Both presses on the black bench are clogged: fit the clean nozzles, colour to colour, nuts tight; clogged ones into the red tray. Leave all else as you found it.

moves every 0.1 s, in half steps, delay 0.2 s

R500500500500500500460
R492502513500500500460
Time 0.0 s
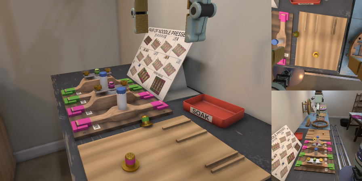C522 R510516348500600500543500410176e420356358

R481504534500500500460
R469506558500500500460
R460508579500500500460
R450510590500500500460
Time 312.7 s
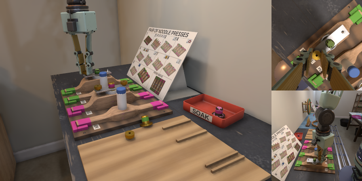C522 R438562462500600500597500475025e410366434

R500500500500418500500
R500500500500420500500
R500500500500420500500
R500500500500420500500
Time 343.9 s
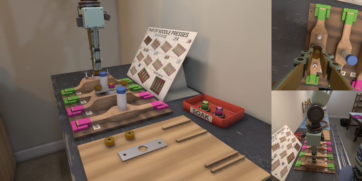C522 R450558468500600500543500410022e412367433

R500520500
R500516500
R500508500
hold
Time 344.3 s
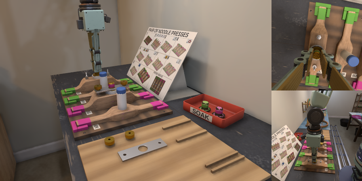C522 R450562467500600500543500410022e415370435

hold
R500502500500500500519
hold
hold
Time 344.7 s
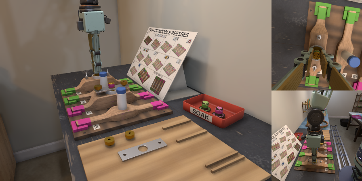C522 R450562467500600500543500410022e415370435

hold
hold
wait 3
R500476500
R503454494
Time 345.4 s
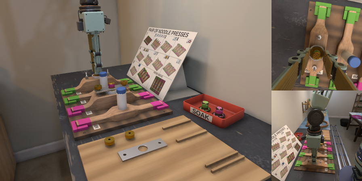C522 R450562467500600500543500410041e415370435

R515448464
R531460430
R540470409
R539480403
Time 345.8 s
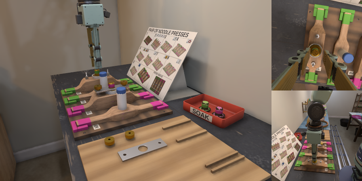C522 R452554462501600500543500410041e411363425

R541490401
R541492401
R541494401
R541496401
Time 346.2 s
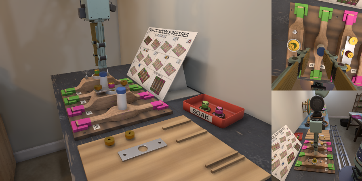C522 R461549441500600502543502410041e416360410

R541498399
R541500399
R541504401
R541506401
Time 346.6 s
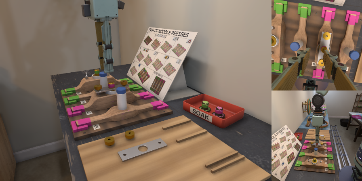C522 R470548419499600503543503410041e421359396

R541508399
R541510399
R543512401
R543514401
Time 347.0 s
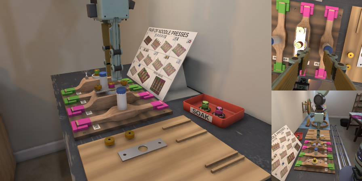C522 R479550397499600503543503410041e427361383

R541520401
R541526403
R541530403
R538538407
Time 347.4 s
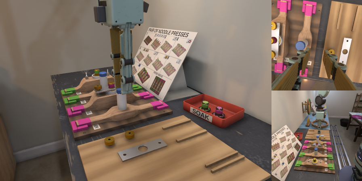C522 R489553376499600502543503410041e435365370

R535550414
R531560426
R522562449494502497500
R512554473
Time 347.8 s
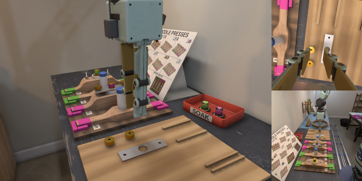C522 R497562357499600502543503410041e446374358

R503532492
R500510498
hold
hold
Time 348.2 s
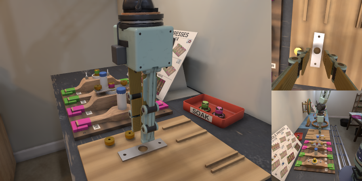C522 R499571351499600501542501409041e451379356

R500516500
R500528500
R500540500
R498540500
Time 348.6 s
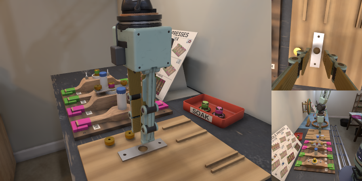C522 R499573351500600500542500409041e453381356

R500534500
R500522500
hold
hold
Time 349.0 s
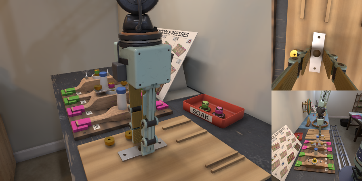C522 R499581351500600500542500409041e458386355

hold
R500500500500500500484
hold
hold
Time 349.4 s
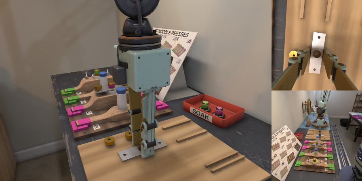C522 R499581351500600500542500409041e458386355

hold
hold
hold
hold
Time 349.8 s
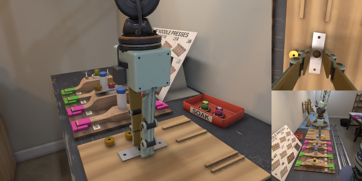C522 R499582351500600500542500409035e458386355

hold
R500478502
R497452504
R492426515
R487416530
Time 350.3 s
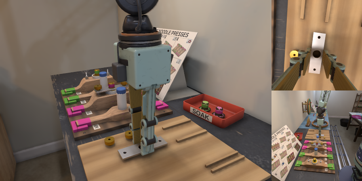C522 R499576352501600500542500409035e455382356

R481416550
R475424563
R469438574
R464450582
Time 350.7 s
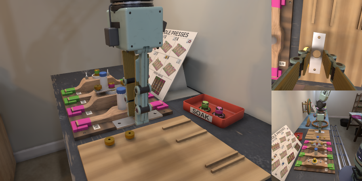C522 R495559362501600499542499409035e440369364

R462462589
R462466591
R462474593504498503500
R460480595
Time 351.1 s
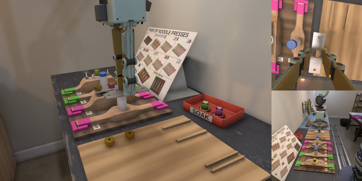C522 R487549380501600498542498409035e429361376

R460484595
R458488595
R459492597
R459496597
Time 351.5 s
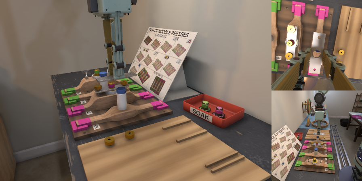C522 R478545401501600498543498410035e421358388

R457498597
R459500597
R457502597
R457506597
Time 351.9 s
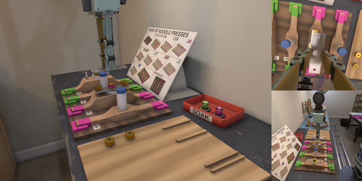C522 R469545422501600498543498410035e415357401

R459510597
R459512597
R459514597
R460516595
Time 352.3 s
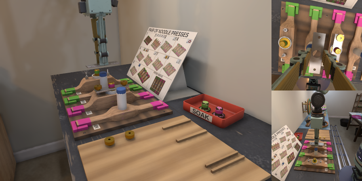C522 R460546443501600498543498410035e411358414

R460522593
R463528587
R475536561
R487540530
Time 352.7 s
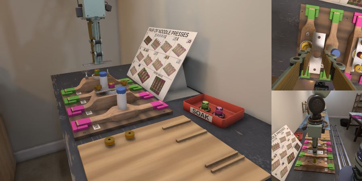C522 R451551463501600498543498410035e408363428

R496526512
hold
hold
hold
